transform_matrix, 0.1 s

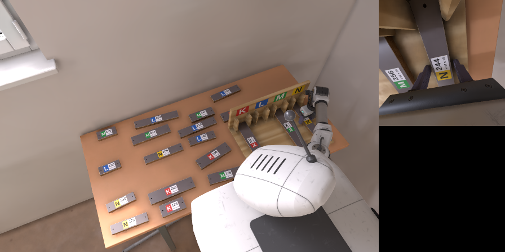R 584 -588 27, 1 0 -100, 1 -100 0, 56. Base. Camera 10 256 1322, 51 -16 -84, -37 -93 -5
matrix: 1.000 0.007 0.005 0.584 0.007 -1.000 0.004 -0.588 0.005 -0.004 -1.000 0.027; gripper: 0.056
base: 0.000 0.000 0.000

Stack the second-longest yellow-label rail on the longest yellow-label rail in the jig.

matrix: 1.000 0.007 0.006 0.584 0.007 -1.000 0.004 -0.582 0.006 -0.004 -1.000 0.052
